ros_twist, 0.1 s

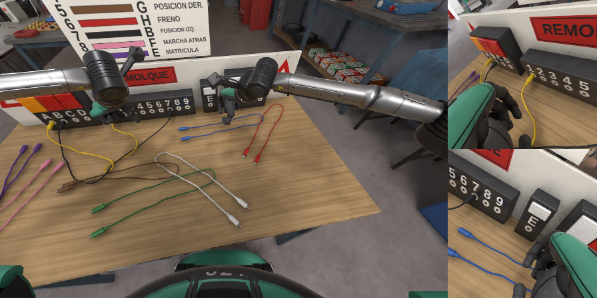R 543 5 88, -7 24 -97, 96 28 -1, 13, tips 17 27 106, 17 67 107, 6 43 74, -10 40 66, -21 39 60. L 503 291 119, 21 -7 -97, -36 -93 -1, 13, tips 17 -27 106, 17 -67 108, 6 -44 74, -10 -41 65, -22 -39 57. Base. Head 0 46. Camera 128 0 452, 61 0 -79, 0 -100 0

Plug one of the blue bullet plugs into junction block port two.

right_twist: {linear: {x: 0.069, y: 0.239, z: -0.054}, angular: {x: 0.00, y: -0.01, z: 0.59}}
right_gripper: {position: 0.013}
right_thumb: {thumb_x: 0.000, thumb_y: 0.000, thumb_z: 0.000}
right_index: {index_x: 0.000, index_y: 0.000, index_z: 0.000}
right_middle: {middle_x: 0.000, middle_y: 0.000, middle_z: 0.000}
right_ring: {ring_x: 0.000, ring_y: 0.000, ring_z: 0.000}
right_little: {little_x: 0.000, little_y: 0.000, little_z: 0.000}
left_twist: {linear: {x: -0.154, y: 0.135, z: 0.046}, angular: {x: -0.04, y: -0.05, z: -0.78}}
left_gripper: {position: 0.013}
left_thumb: {thumb_x: 0.000, thumb_y: 0.000, thumb_z: 0.000}
left_index: {index_x: 0.000, index_y: 0.000, index_z: 0.000}
left_middle: {middle_x: 0.000, middle_y: 0.000, middle_z: 0.000}
left_ring: {ring_x: 0.000, ring_y: 0.000, ring_z: 0.000}
left_little: {little_x: 0.000, little_y: 0.000, little_z: 0.000}
cmd_vel: {linear: {x: 0.000, y: 0.000}, angular: {z: 0.00}}
head: {pan: 0.00, tilt: 0.00}
